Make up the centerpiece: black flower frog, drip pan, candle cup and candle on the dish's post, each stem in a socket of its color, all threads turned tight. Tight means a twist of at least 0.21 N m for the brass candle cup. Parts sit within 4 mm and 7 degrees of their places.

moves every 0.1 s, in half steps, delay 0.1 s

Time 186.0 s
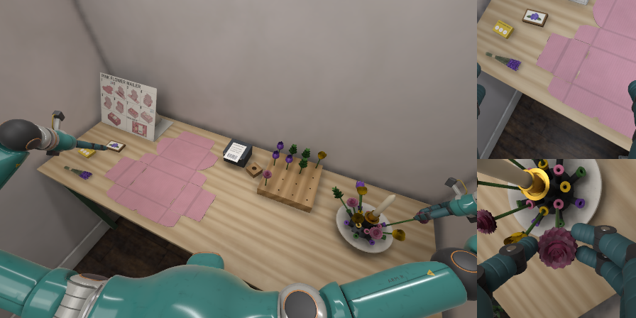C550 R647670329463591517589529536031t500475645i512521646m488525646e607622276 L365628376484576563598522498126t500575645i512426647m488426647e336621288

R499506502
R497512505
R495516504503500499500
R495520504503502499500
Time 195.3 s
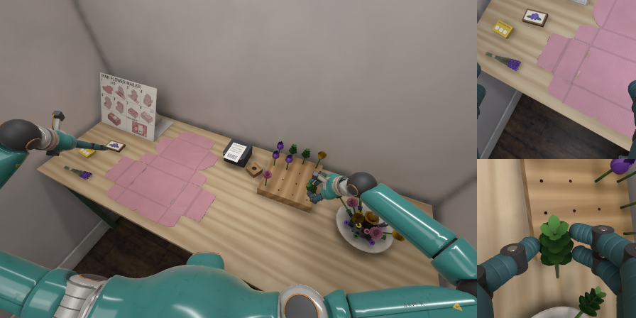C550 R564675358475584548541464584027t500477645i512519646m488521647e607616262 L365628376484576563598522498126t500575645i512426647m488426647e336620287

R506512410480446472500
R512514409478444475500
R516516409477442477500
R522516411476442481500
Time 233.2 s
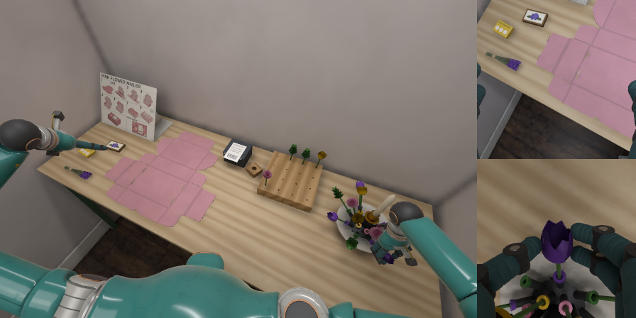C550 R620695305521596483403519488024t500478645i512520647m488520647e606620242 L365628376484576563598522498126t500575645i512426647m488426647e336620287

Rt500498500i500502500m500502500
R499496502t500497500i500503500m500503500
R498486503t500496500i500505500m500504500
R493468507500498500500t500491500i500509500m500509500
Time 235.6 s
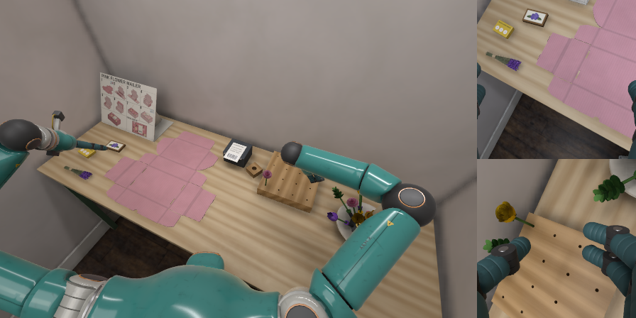C550 R570670381559573534511535407047t500468646i512531647m488531647e588609307 L365628376484576563597522498126t500575645i512426647m488426647e336620287

R446510589489464466500e428506569
R446512589489466466500
R448514590487468467500
R450518590487472469500
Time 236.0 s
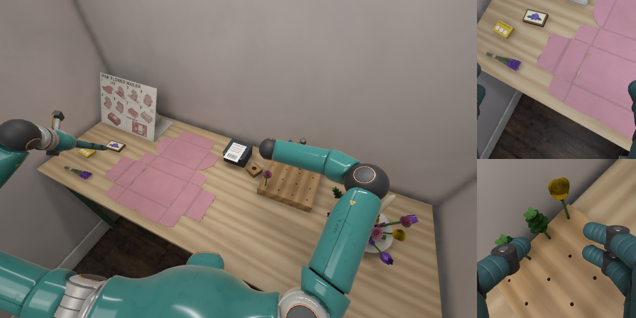C550 R559672400565561544542519411047t500468646i512531647m488531647e572610322 L365628376484576563597522498126t500575645i512426647m488426647e336620287

R457522584489476470500
R466524574491480474500
R482518548494486484500
R495514521498494492500
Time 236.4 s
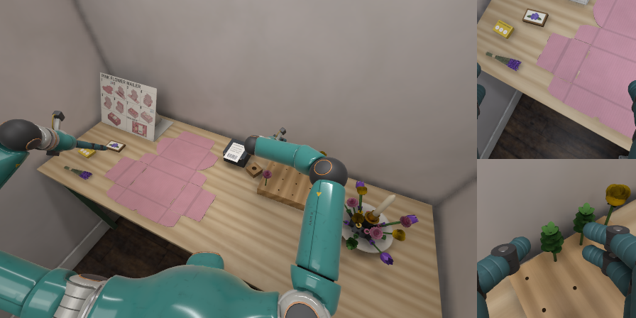C550 R550677418569551551559501419047t500468646i512531647m488531647e554619334 L365629376484576563597522498126t500575645i512426647m488426647e336620287

R501506506499498497500
hold
hold
R505508503t500503500i500496500m500497500
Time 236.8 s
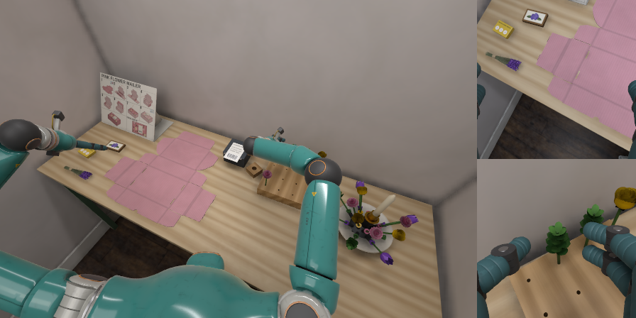C550 R550678419569550551560500420047t500468646i512531647m488531647e553620335 L365628376484576563598522498126t500575645i512426647m488426647e336620287

R512516508t500507499i500495499m500495499
R515524513t500503500i500497500m500497500
R517528517t500508498i500494499m500494499
R519534518503500499500t500499500i500500501m500500501
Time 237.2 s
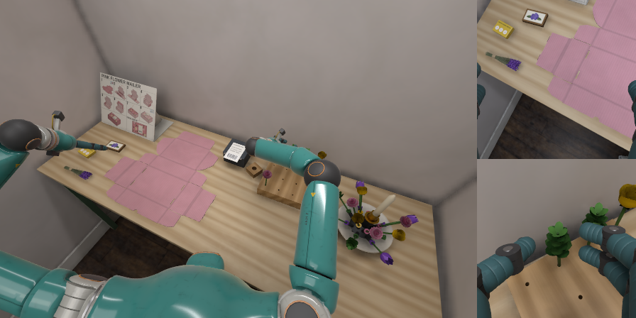C550 R553682422569551551560500420037t500473645i512527646m488527646e553623336 L365628376484576563598522498126t500575645i512426647m488426647e336620287

R521536515i500501500m500501500
R520536514t500496501
R516534511
R513528509
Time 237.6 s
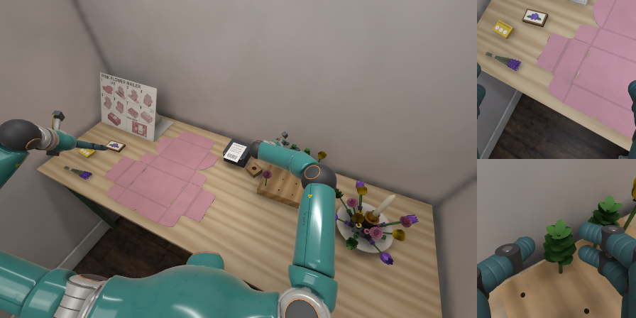C550 R556689424570550552559501420039t500472645i512528646m488528647e552628336 L365628376484576563598522498126t500575645i512426647m488426647e336620287

R510520507
R507510505
R502504501
hold
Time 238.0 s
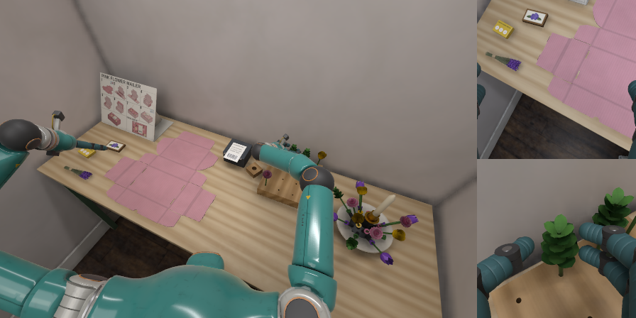C550 R558693426570550552560501420040t500471645i512528646m488528646e552631337 L365628376484576563598522498126t500575645i512426647m488426647e336620287

hold
R500500500t500505500i500496500m500495500
hold
Rt500505500i500496500
Rt500505500i500496500m500495500
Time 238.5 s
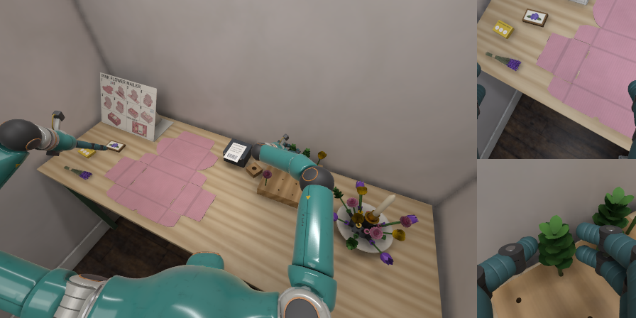C550 R558693426569550552560501420033t500475645i512525646m488525647e552631337 L365628376484576563598522498126t500575645i512426647m488426647e336620287

Rt500499500i500496500m500501500
Rt500499500i500496500
Ri500496501
Ri500496500
Rt500501500i500499500m500499500
Rt500504499i500498499m500497499
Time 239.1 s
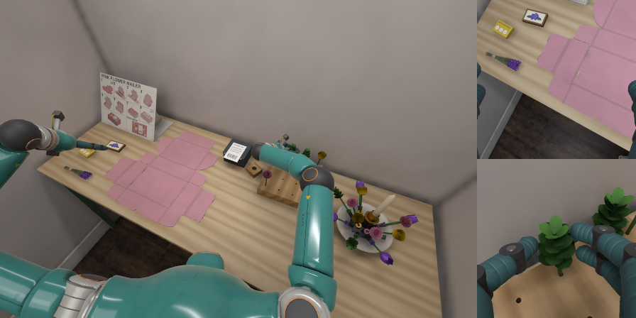C550 R558693426569550552560501420031t500475646i512520647m488525647e552631337 L365628376484576563598522498126t500575645i512426647m488426647e336620287

R500492500
R500478500t500504499
R500448500m500498500e503464495
R500416500e507444490
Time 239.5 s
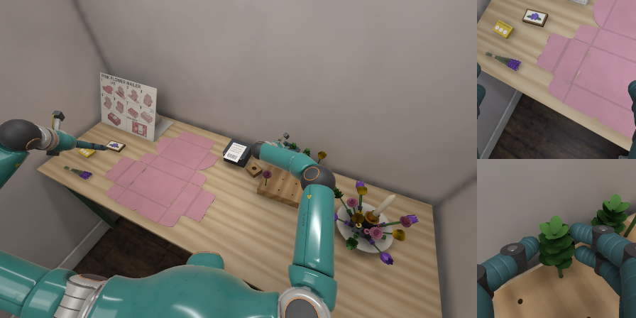C550 R558689426569550552560501420029t500476646i512520647m488524646e553630337 L365628376484576563598522498126t500575645i512426647m488426647e336620287

R503400485499502504500i500497499
R508402460499506512500
R513414431503510517500
R519430406504512519500
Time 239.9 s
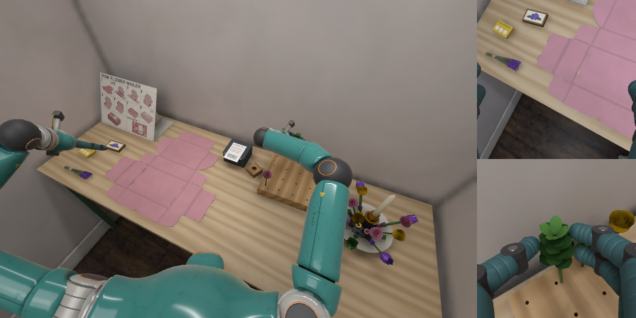C550 R559669420568553550557504418028t500476645i512519646m488524646e558617332 L365628376484576563598522498126t500575645i512426647m488426647e336621287

R519446392502514521500
R518456386504516522500e570452430
R517464383502518521500
R518468382501518523500
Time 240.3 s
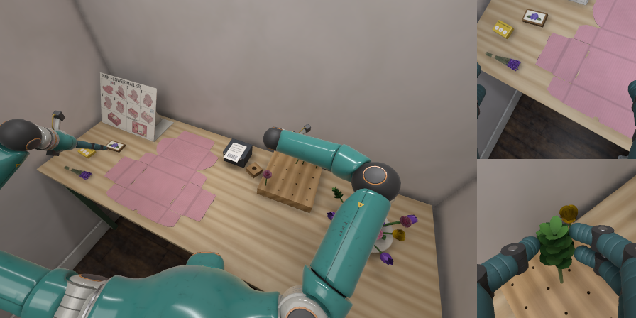C550 R563657397564562546547515413028t500477645i512519646m488524646e574605319 L365628376484576563598522498126t500575645i512426647m488426647e336620287

R521476381501520523500
R523476382503520524500
R525480383501522523500
R527482383500524524500
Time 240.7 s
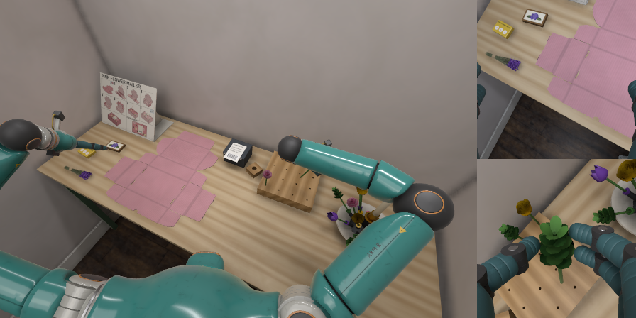C550 R567652371558572539532524408028t500477645i512519646m488523646e588601301 L365629376484576563598522498126t500575645i512426647m488426647e336620287

R530484382500524524500e550506403
R536488384499526523500
R539492386499526523500
R546494388499528523500
